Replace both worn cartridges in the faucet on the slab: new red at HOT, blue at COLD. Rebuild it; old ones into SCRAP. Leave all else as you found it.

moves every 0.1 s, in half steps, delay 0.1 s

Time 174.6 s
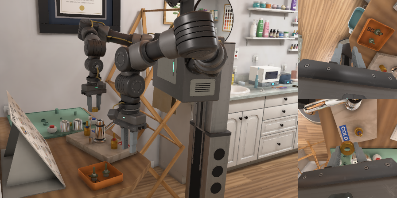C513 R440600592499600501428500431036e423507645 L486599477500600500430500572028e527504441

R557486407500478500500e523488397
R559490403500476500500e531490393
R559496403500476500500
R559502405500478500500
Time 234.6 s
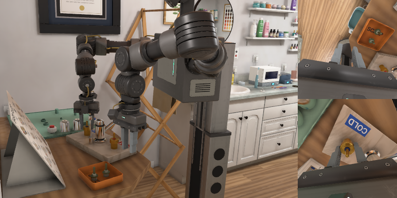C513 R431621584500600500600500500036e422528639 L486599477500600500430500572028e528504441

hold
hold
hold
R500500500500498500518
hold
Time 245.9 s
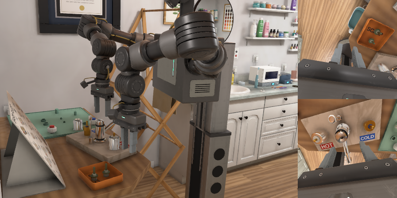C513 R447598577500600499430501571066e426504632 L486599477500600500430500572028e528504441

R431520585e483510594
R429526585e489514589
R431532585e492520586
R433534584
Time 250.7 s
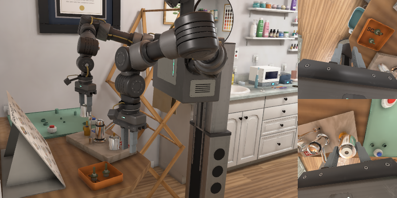C513 R431599586500600500430500572047e425504641 L486599477500600500430500572028e528504441

R505522491
R502516500
hold
hold
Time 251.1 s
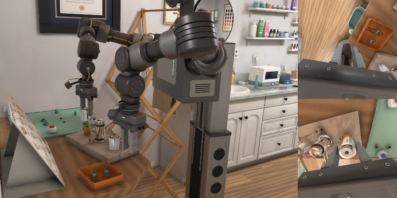C513 R431602584500600500430500572047e424507639 L485599477500600500430500572028e528504441

hold
R500518500
R500538502
R500550502
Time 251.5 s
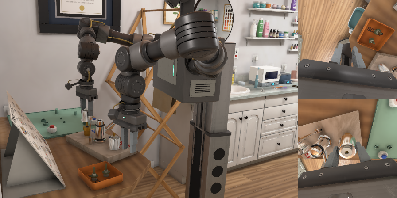C513 R431606585500600500430500571047e424509639 L486599477500600500430500572028e528504441

R500550502
R500546500
R500542500
R500536500
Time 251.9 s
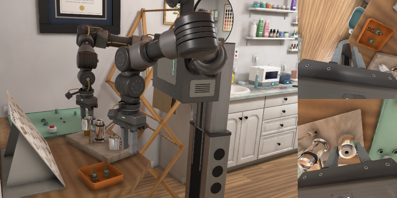C513 R431616585500600500430500572047e423517637 L486599477500600500430500572028e528504441

R500528500
R502522500
R500514498
R500508498
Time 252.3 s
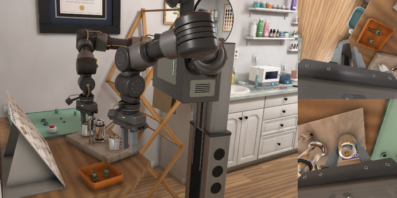C513 R431621584500600500430500571047e422521636 L486599477500600500430500572028e528504441

R500502500
hold
hold
R500500500500500500519
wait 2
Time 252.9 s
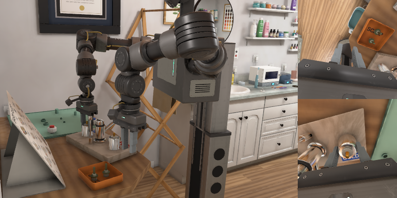C513 R431621584500600500430500571047e422522636 L486599477500600500430500572028e528504441

hold
hold
hold
R500494502
R500474502500496500500e502476502
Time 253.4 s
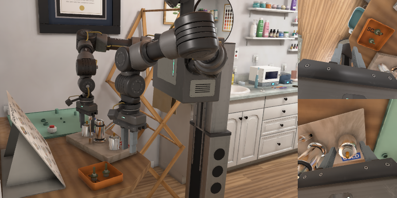C513 R431621584500600500430500571066e422522636 L486599477500600500430500572028e528504441

R498450500500490500500e505454505
R494432503500488500500
R485432509500488500500
R452458518500488500500
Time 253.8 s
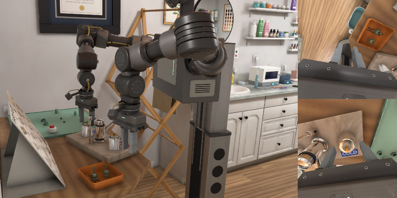C513 R430610585500600500426500567066e423511639 L486599477500600500430500572028e528504441

R422490531500488498497
R409514538500488498500
R407522538500488500500
R407526538500488502500
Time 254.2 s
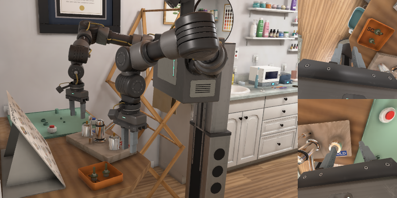C513 R417608590501600500421501561063e423511644 L486599477500600500430500572028e528504441

R411524537500490502500
R415524535500490502500
R418528532500488502500
R428530528500488502500
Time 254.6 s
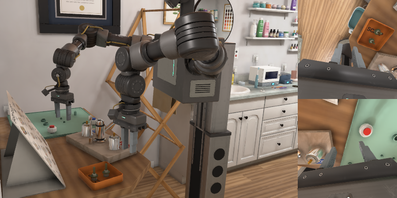C513 R396614599501600500415501553063e422516646 L486599477500600500430500572028e528504441

R441532524500488502500
R460534517500488502500e497534492
R475534510500488500500
R488522504
